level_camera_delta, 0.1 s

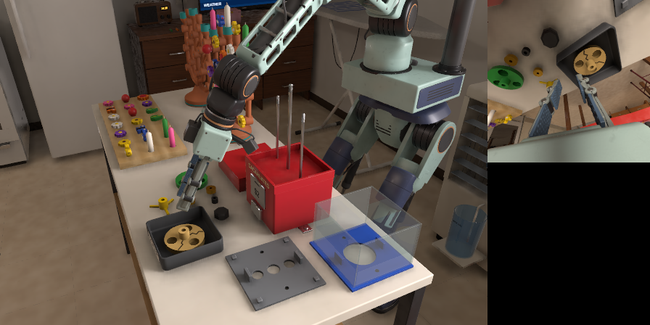R -140 499 718, -43 90 -6, 11 -1 -99, 38. Base. Camera 578, -1 51 86, 100 3 0

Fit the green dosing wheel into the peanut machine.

R497503551500529499500 B500500500
